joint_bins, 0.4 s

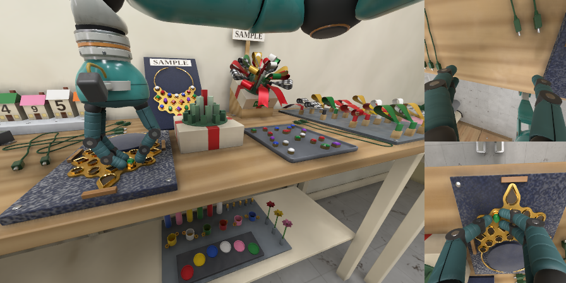R joints 100 28 -70 90 84 -92 -10, 455 46 886, 0 0 -100, -5 100 0, 11, tips 0 -14 145, 12 14 146, -12 13 146. L joints 115 77 -95 116 -85 89 -27, 445 286 944, 0 26 -97, 2 -97 -26, 126, tips 0 75 145, 12 -74 147, -12 -74 147. Torso joints 436. Base. Head -16 23. Camera 193 -26 1010, 89 -26 -38, -28 -96 0

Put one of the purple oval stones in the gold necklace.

123 157 136 154 134 122 141 29 128 128 128 128 128 128 128 127 128 130 99 135 123 134 132 153 255 128 128 128 128 128 128 128 128 128 128 128 128 128 128 128
